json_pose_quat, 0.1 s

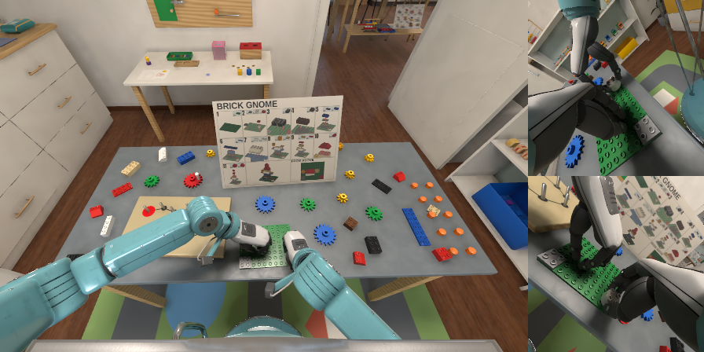R 324 -74 39, 0 0 -100, 100 7 0, 24, tips 15 27 124, 24 66 125, 6 66 125. L 349 22 25, 1 -2 -100, -6 100 -2, 5, tips 15 -37 124, 24 -57 125, 7 -57 125. Base. Head 0 52. Camera 136 0 633, 62 0 -78, 0 -100 0
{"right": {"position": [0.324, -0.074, 0.039], "rotation": [0.001, 0.683, 0.730, -0.001], "gripper": 0.024, "thumb": [0.015, 0.027, 0.124], "index": [0.024, 0.066, 0.125], "middle": [0.006, 0.066, 0.125]}, "left": {"position": [0.349, 0.022, 0.025], "rotation": [0.006, -0.031, 0.999, -0.010], "gripper": 0.005, "thumb": [0.015, -0.037, 0.124], "index": [0.024, -0.057, 0.125], "middle": [0.007, -0.057, 0.125]}, "base": [0.000, 0.000, 0.000], "head": [0.000, 0.901]}

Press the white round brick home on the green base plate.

{"right": {"position": [0.324, -0.074, 0.036], "rotation": [0.001, 0.690, 0.724, -0.001], "gripper": 0.009, "thumb": [0.017, 0.045, 0.119], "index": [0.022, 0.056, 0.122], "middle": [0.006, 0.057, 0.122]}, "left": {"position": [0.348, 0.027, 0.013], "rotation": [0.000, -0.031, 1.000, -0.003], "gripper": 0.012, "thumb": [0.015, -0.032, 0.125], "index": [0.024, -0.057, 0.126], "middle": [0.007, -0.062, 0.128]}}
